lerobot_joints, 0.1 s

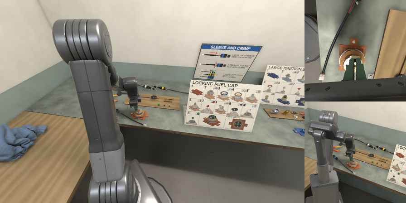R joints 29 33 98 -3 41 97, 435 -287 68, 10 -9 -99, 83 -54 13, 4. Torso joints 395. Camera -100 -50 643, 61 -43 -67, -58 -82 0
{"j1.pos": 28.5, "j2.pos": 33.4, "j3.pos": 97.6, "j4.pos": -3.2, "j5.pos": 41.4, "j6.pos": 97.1, "grip.pos": 3, "t1.pos": 394.6}

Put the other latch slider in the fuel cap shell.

{"j1.pos": 28.5, "j2.pos": 33.6, "j3.pos": 97.8, "j4.pos": -3.2, "j5.pos": 41.0, "j6.pos": 97.2, "grip.pos": 0, "t1.pos": 394.6}
